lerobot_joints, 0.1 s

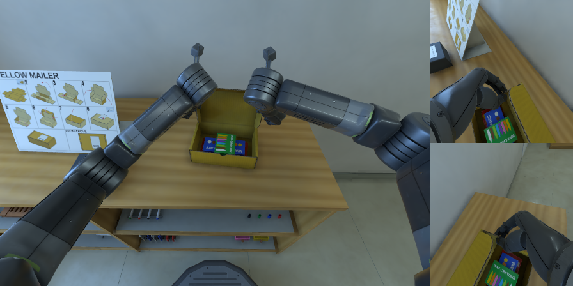R joints 81 31 -79 101 43 -105 166, 571 -157 181, 61 26 -75, 5 -96 -29, 0, tips 15 41 124, 24 52 126, 6 55 124, -10 42 56, -22 41 51. L joints 62 10 -50 91 14 -110 135, 596 61 181, 53 -38 -76, -25 -93 28, 0, tips 16 -41 123, 23 -54 125, 6 -55 125, -10 -42 56, -22 -42 51. Torso joints 303. Base. Head 0 47. Camera 89 -1 571, 66 0 -75, 0 -100 0
{"right_j1.pos": 81.4, "right_j2.pos": 31.3, "right_j3.pos": -78.7, "right_j4.pos": 101.3, "right_j5.pos": 42.9, "right_j6.pos": -104.8, "right_j7.pos": 165.9, "right_grip.pos": 0, "right_thumb_x.pos": 14.5, "right_thumb_y.pos": 40.8, "right_thumb_z.pos": 123.7, "right_index_x.pos": 24.2, "right_index_y.pos": 51.7, "right_index_z.pos": 126.0, "right_middle_x.pos": 6.5, "right_middle_y.pos": 54.9, "right_middle_z.pos": 124.1, "right_ring_x.pos": -9.9, "right_ring_y.pos": 42.0, "right_ring_z.pos": 56.2, "right_little_x.pos": -21.7, "right_little_y.pos": 41.3, "right_little_z.pos": 50.9, "left_j1.pos": 61.7, "left_j2.pos": 10.1, "left_j3.pos": -50.2, "left_j4.pos": 91.3, "left_j5.pos": 14.2, "left_j6.pos": -109.6, "left_j7.pos": 135.3, "left_grip.pos": 0, "left_thumb_x.pos": 15.5, "left_thumb_y.pos": -41.2, "left_thumb_z.pos": 123.5, "left_index_x.pos": 22.7, "left_index_y.pos": -53.8, "left_index_z.pos": 124.7, "left_middle_x.pos": 5.8, "left_middle_y.pos": -55.3, "left_middle_z.pos": 124.8, "left_ring_x.pos": -10.0, "left_ring_y.pos": -42.4, "left_ring_z.pos": 56.0, "left_little_x.pos": -22.0, "left_little_y.pos": -42.1, "left_little_z.pos": 50.9, "t1.pos": 302.9, "forward.pos": 0.0, "left.pos": 0.0, "turn_left.pos": 0.0, "pan.pos": 0.0, "tilt.pos": 47.0}

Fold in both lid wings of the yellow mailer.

{"right_j1.pos": 75.0, "right_j2.pos": 30.3, "right_j3.pos": -77.7, "right_j4.pos": 107.3, "right_j5.pos": 30.8, "right_j6.pos": -108.0, "right_j7.pos": 173.3, "right_grip.pos": 0, "right_thumb_x.pos": 23.3, "right_thumb_y.pos": 81.7, "right_thumb_z.pos": 97.7, "right_index_x.pos": 17.0, "right_index_y.pos": 28.1, "right_index_z.pos": 113.5, "right_middle_x.pos": 4.4, "right_middle_y.pos": 34.3, "right_middle_z.pos": 112.1, "right_ring_x.pos": -10.1, "right_ring_y.pos": 42.3, "right_ring_z.pos": 55.9, "right_little_x.pos": -21.4, "right_little_y.pos": 41.3, "right_little_z.pos": 50.8, "left_j1.pos": 56.2, "left_j2.pos": 11.9, "left_j3.pos": -53.1, "left_j4.pos": 99.3, "left_j5.pos": 6.5, "left_j6.pos": -107.0, "left_j7.pos": 143.1, "left_grip.pos": 0, "left_thumb_x.pos": 21.9, "left_thumb_y.pos": -80.6, "left_thumb_z.pos": 99.2, "left_index_x.pos": 18.6, "left_index_y.pos": -33.3, "left_index_z.pos": 114.3, "left_middle_x.pos": 4.8, "left_middle_y.pos": -32.7, "left_middle_z.pos": 111.7, "left_ring_x.pos": -10.5, "left_ring_y.pos": -41.9, "left_ring_z.pos": 56.7, "left_little_x.pos": -21.6, "left_little_y.pos": -42.1, "left_little_z.pos": 50.8, "t1.pos": 303.3, "forward.pos": 0.1, "left.pos": 0.0, "turn_left.pos": 0.0, "pan.pos": 0.0, "tilt.pos": 46.9}
